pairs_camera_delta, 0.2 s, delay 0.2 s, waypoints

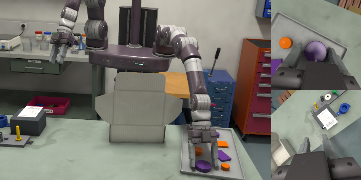R -349 -131 1412, -20 95 -25, -88 -6 47, 36. L 250 269 1168, 2 99 -16, -99 0 -15, 74. Base. Camera 657, 5 -94 -34

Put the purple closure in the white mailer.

R: position x=+0 y=+1 z=+0 rotation rx=-0.1 ry=+0.3 rz=-0.1 | L: position x=+1 y=+1 z=+0 rotation rx=+0.2 ry=+0.7 rz=+0.2 grip=-20 | base forward=+0 left=+0 turn_left=+0.0
